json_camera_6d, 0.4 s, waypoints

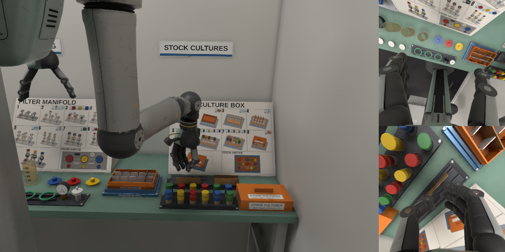R -13 143 991, -6 93 35, -72 -28 64, 7, tips 0 -13 145, 23 11 146, 0 11 147, -23 12 146. L -465 -105 914, -1 95 31, 98 -5 19, 126, tips 0 76 145, 23 -74 147, 0 -74 147, -23 -74 147. Base. Camera 529, 1 -95 -32
{"right": {"position": [-0.013, 0.143, 0.991], "rotation": [-0.694, 0.212, -0.688, -0.717, -0.285, 0.636], "gripper": 0.007, "thumb": [0.000, -0.013, 0.145], "index": [0.023, 0.011, 0.146], "middle": [0.000, 0.011, 0.147], "ring": [-0.023, 0.012, 0.146]}, "left": {"position": [-0.465, -0.105, 0.914], "rotation": [-0.191, -0.310, 0.931, 0.982, -0.047, 0.185], "gripper": 0.126, "thumb": [0.000, 0.076, 0.145], "index": [0.023, -0.074, 0.147], "middle": [0.000, -0.074, 0.147], "ring": [-0.023, -0.074, 0.147]}, "base": [0.000, 0.000, 0.000]}

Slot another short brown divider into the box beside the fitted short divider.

{"right": {"position": [0.059, 0.142, 0.998], "rotation": [-0.950, 0.085, -0.301, -0.312, -0.324, 0.893], "gripper": 0.007, "thumb": [0.000, -0.013, 0.144], "index": [0.023, 0.011, 0.146], "middle": [0.000, 0.011, 0.147], "ring": [-0.023, 0.011, 0.146]}, "left": {"position": [-0.465, -0.105, 0.915], "rotation": [-0.191, -0.309, 0.932, 0.982, -0.048, 0.185], "gripper": 0.126, "thumb": [0.000, 0.076, 0.145], "index": [0.023, -0.074, 0.147], "middle": [0.000, -0.074, 0.147], "ring": [-0.023, -0.074, 0.147]}, "base": [0.000, 0.000, 0.000]}
